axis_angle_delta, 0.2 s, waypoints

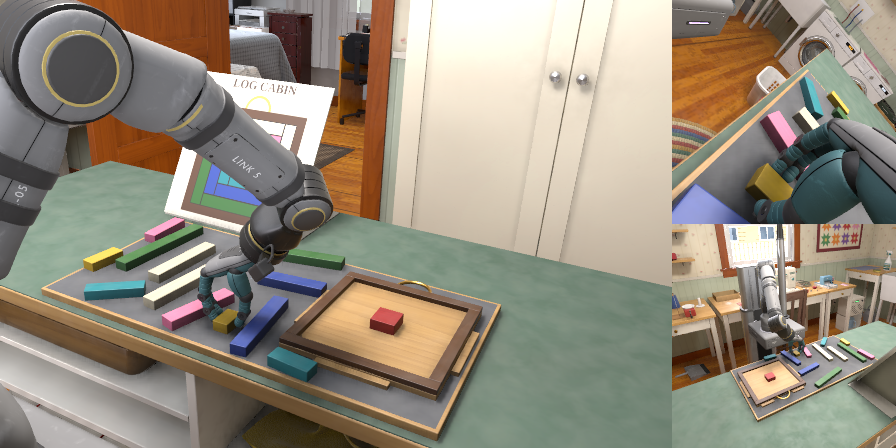R 391 -36 29, 0 0 -100, -3 100 0, 26, tips 13 19 104, 18 56 105, 4 59 105. Base. Camera -163 -468 466, 82 41 -39, 45 -89 4

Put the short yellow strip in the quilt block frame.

position: 0.0 0.0 0.0; gripper: 2.0; thumb: 0.0 0.3 0.0; index: 0.0 -0.5 0.0; middle: 0.0 -0.4 0.0
base: 0.0 0.0 0.0
